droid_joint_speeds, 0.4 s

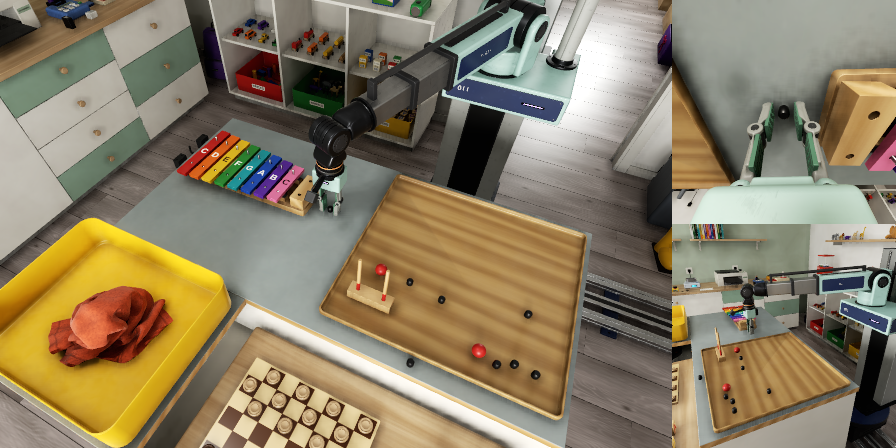R joints 22 86 108 108 0 -85 156, 676 -252 17, 0 -1 -100, 4 -100 1, 26. Torso joints 607. Camera 1326 92 812, -58 -29 -76, -45 89 0

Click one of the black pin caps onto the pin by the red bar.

[0.00, 0.00, 0.000, 0.000, 0.00, 0.00, 0.00, 1.00, 0.000]
